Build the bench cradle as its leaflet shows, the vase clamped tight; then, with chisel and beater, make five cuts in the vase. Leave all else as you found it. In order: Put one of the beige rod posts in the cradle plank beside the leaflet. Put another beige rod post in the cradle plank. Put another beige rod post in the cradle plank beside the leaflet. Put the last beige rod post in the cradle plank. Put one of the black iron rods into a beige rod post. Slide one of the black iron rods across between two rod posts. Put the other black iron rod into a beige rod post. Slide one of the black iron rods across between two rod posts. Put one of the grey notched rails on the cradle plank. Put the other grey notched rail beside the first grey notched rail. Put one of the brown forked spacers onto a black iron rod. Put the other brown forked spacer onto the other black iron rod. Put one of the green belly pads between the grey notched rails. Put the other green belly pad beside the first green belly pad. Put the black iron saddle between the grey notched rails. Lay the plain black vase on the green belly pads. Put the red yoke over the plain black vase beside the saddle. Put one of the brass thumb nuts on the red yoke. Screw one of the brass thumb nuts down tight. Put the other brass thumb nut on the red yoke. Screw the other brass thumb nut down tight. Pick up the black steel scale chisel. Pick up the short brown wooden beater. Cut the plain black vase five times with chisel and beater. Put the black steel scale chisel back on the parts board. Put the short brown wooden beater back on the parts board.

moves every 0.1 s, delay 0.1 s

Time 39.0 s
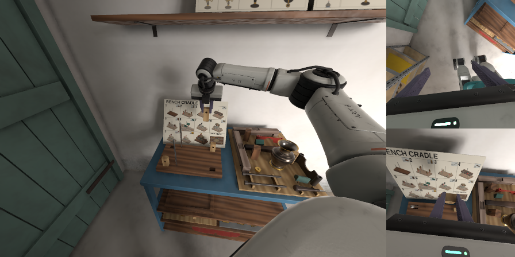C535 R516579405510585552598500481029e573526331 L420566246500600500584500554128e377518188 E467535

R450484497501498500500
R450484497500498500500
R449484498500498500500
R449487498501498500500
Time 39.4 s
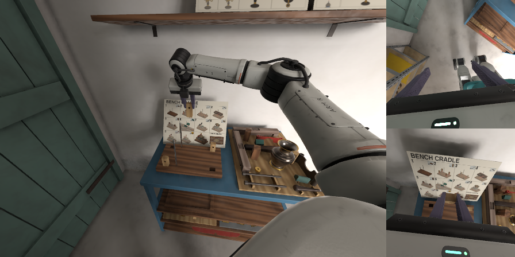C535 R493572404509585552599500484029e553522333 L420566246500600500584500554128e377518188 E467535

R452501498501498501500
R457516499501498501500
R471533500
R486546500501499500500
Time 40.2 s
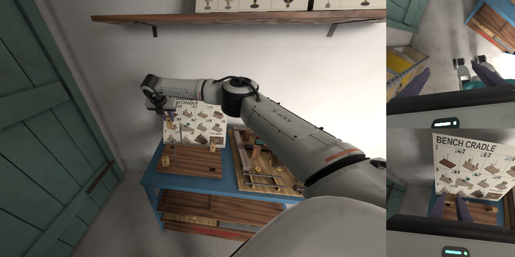C535 R468592403507584553599500487029e529532331 L420566246500600500584500554128e377518188 E467535

R500550500
R500547499
R500537500
R500526500
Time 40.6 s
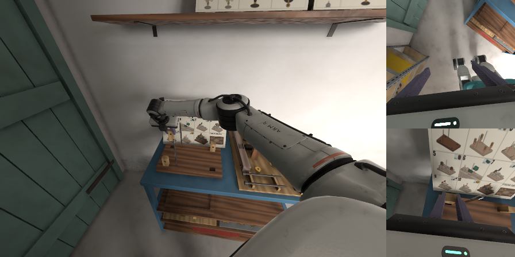C535 R468617403507585553599500487029e527544331 L420566246500600500584500554128e377518188 E467535

R500513500
hold
hold
hold
hold
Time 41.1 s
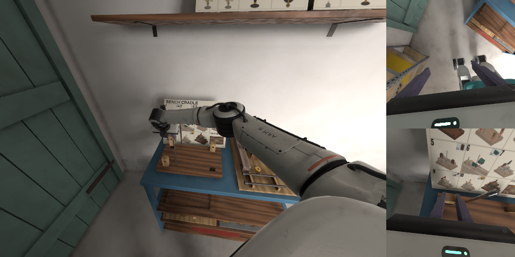C535 R468624403507584553599500488029e526548330 L420566246500600500584500554128e377518188 E467535

R501505500
R502509500500501500500
R502511500
R501510500
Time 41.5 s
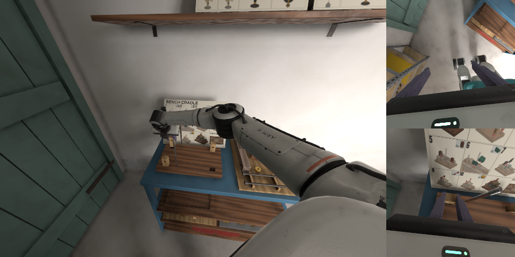C535 R469626403507585553599500487029e526549330 L420566246500600500584500554128e377518188 E467535

R500509501
R500512501
R500516500
R500520500499500501500
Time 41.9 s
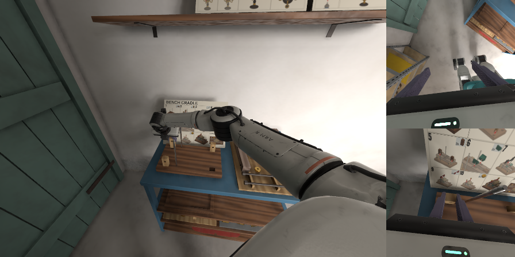C535 R469628404508584554599499486030e524550330 L420566247500600500584500554128e377518189 E467535

R500521500
R500519499
hold
hold
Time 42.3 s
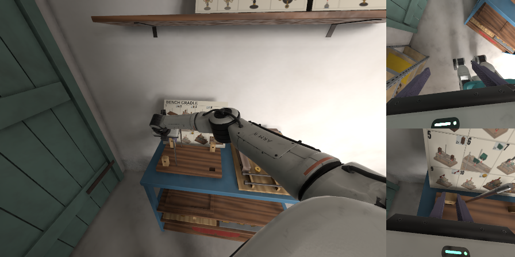C535 R469630405508584554599499486030e523552329 L420566247500600500584500554128e377518189 E467535

R500507498
R500500498
R500492498
R500484499
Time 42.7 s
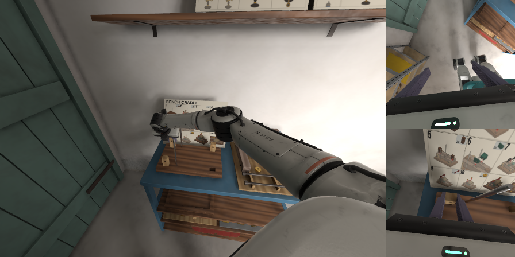C535 R469629404507584553599500487030e525551329 L420566246500600500584500554128e377518188 E467535

R500481500
R500485500
R500492500
hold
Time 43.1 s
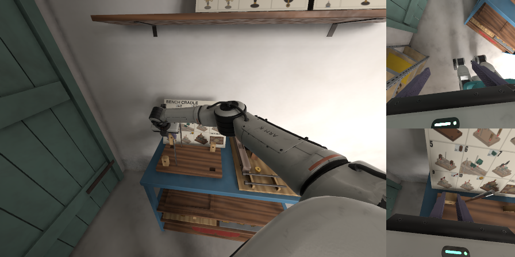C535 R469623403507585553599500487030e527547331 L420566246500600500584500554128e377518188 E467535

hold
hold
R500505500501501500500
R500510500502501500500
R500511501502500500500
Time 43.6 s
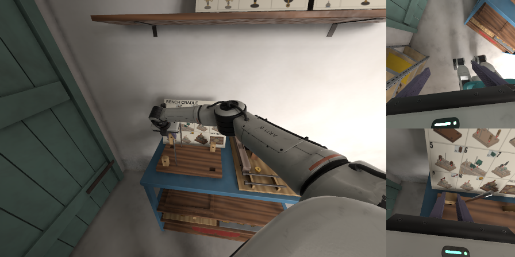C535 R469622403507585553599500486030e527547330 L420566246500600500584500554128e377518188 E467535

R500509500502500500500
R500506500
R500502500
hold
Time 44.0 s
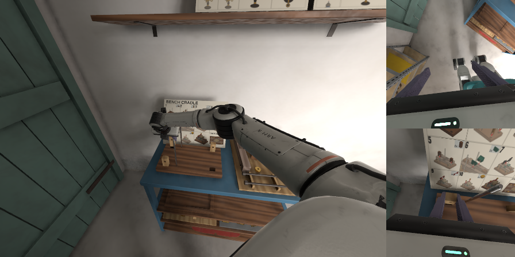C535 R469627403508583555599501485030e526549330 L420566246500600500584500554128e377518188 E467535

hold
R500504500
R499509499
R499511499
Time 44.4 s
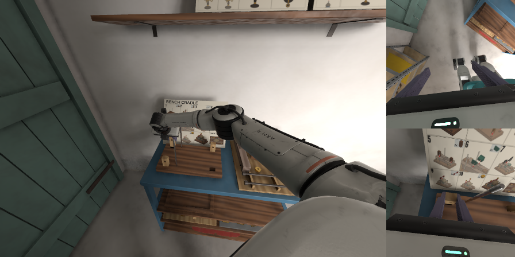C535 R469628404508583555599500485030e526549330 L420566246500600500584500554128e377518188 E467535

R500510500
R501510500
R502511500500500499500
R501510501
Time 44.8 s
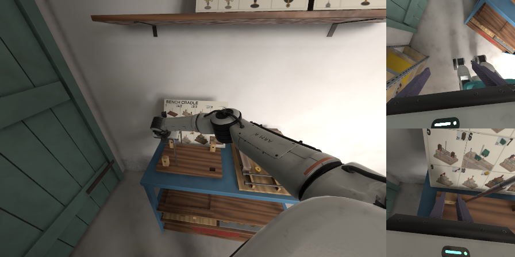C535 R469632403507583555599501486030e525552329 L420566246500600500584500554128e377518188 E467535

R501509500
R502506500
hold
hold
